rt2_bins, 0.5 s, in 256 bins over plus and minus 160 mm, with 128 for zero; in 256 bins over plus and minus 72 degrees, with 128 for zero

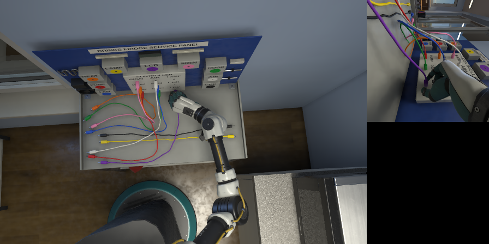R 555 -366 88, 84 -1 -54, 23 92 33, 11, tips 15 29 124, 15 65 125, 7 43 74, -10 39 65, -22 39 58. Base. Camera 236 -289 1270, 17 -6 -98, -32 -95 0

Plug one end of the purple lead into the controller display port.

0 117 132 136 95 115 127 227 128 128 128 128 128 128 128 128 128 128 128 129 128 128 129 128 128 128
